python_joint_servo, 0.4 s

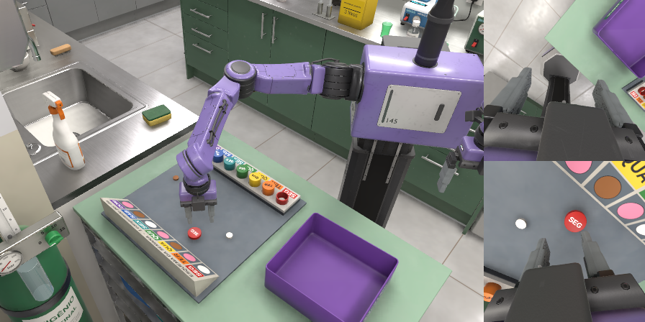R joints 115 78 56 76 -51 -100 12, 482 -571 966, -2 1 -100, 27 -96 -1, 49. L joints 155 2 37 82 12 -95 65, 487 44 1206, 0 0 -100, 0 -100 0, 94. Torso joints 780. Base. Camera 1192 -340 1845, -73 -12 -67, -17 98 1
right.servo_j([2.005, 1.353, 0.982, 1.331, -0.897, -1.745, 0.210])
right.gripper.move(0.049)
left.servo_j([2.707, 0.032, 0.642, 1.426, 0.213, -1.653, 1.139])
left.gripper.move(0.094)
torso.move(0.780)
base.move(0.000, 0.000, 0.000)

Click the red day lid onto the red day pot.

right.servo_j([1.928, 1.273, 0.961, 1.199, -0.887, -1.634, 0.094])
left.servo_j([2.706, 0.032, 0.642, 1.426, 0.214, -1.655, 1.139])
